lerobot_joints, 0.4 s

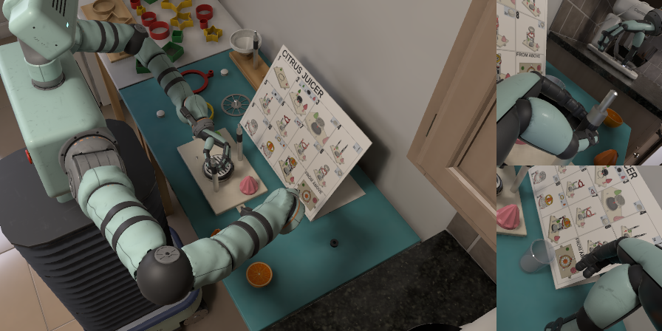R joints -11 106 -2 113 132 -40 -25, 392 -399 992, 0 1 -100, 76 65 0, 65, tips 12 0 104, 17 78 106, 4 78 105. L joints 56 30 -82 98 -2 9 133, 324 -145 929, -59 -78 -22, -80 60 -1, 10, tips 12 -27 104, 16 -49 105, 3 -50 105. Torso joints 283. Base. Camera 33 -878 1999, 28 52 -81, 88 -48 -1
{"right_j1.pos": -11.2, "right_j2.pos": 106.4, "right_j3.pos": -2.0, "right_j4.pos": 112.9, "right_j5.pos": 131.8, "right_j6.pos": -39.7, "right_j7.pos": -25.5, "right_grip.pos": 81, "right_thumb_x.pos": 12.5, "right_thumb_y.pos": 0.1, "right_thumb_z.pos": 104.2, "right_index_x.pos": 17.3, "right_index_y.pos": 78.0, "right_index_z.pos": 105.5, "right_middle_x.pos": 3.7, "right_middle_y.pos": 78.2, "right_middle_z.pos": 105.1, "left_j1.pos": 56.2, "left_j2.pos": 30.0, "left_j3.pos": -82.4, "left_j4.pos": 97.7, "left_j5.pos": -2.2, "left_j6.pos": 9.3, "left_j7.pos": 133.0, "left_grip.pos": 12, "left_thumb_x.pos": 12.2, "left_thumb_y.pos": -27.3, "left_thumb_z.pos": 103.7, "left_index_x.pos": 15.8, "left_index_y.pos": -49.2, "left_index_z.pos": 104.8, "left_middle_x.pos": 3.1, "left_middle_y.pos": -50.0, "left_middle_z.pos": 104.8, "t1.pos": 282.6, "forward.pos": 0.0, "left.pos": 0.0, "turn_left.pos": 0.0}

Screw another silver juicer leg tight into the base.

{"right_j1.pos": -9.5, "right_j2.pos": 106.2, "right_j3.pos": -3.3, "right_j4.pos": 113.1, "right_j5.pos": 131.1, "right_j6.pos": -40.0, "right_j7.pos": -24.5, "right_grip.pos": 81, "right_thumb_x.pos": 12.6, "right_thumb_y.pos": -0.2, "right_thumb_z.pos": 104.1, "right_index_x.pos": 17.3, "right_index_y.pos": 78.0, "right_index_z.pos": 105.6, "right_middle_x.pos": 3.9, "right_middle_y.pos": 78.9, "right_middle_z.pos": 105.8, "left_j1.pos": 63.1, "left_j2.pos": 29.3, "left_j3.pos": -87.3, "left_j4.pos": 91.2, "left_j5.pos": -4.0, "left_j6.pos": 22.5, "left_j7.pos": 132.5, "left_grip.pos": 0, "left_thumb_x.pos": 15.3, "left_thumb_y.pos": -55.2, "left_thumb_z.pos": 90.7, "left_index_x.pos": 16.7, "left_index_y.pos": -29.7, "left_index_z.pos": 95.2, "left_middle_x.pos": 3.7, "left_middle_y.pos": -39.7, "left_middle_z.pos": 99.6, "t1.pos": 282.6, "forward.pos": 0.0, "left.pos": 0.0, "turn_left.pos": 0.0}
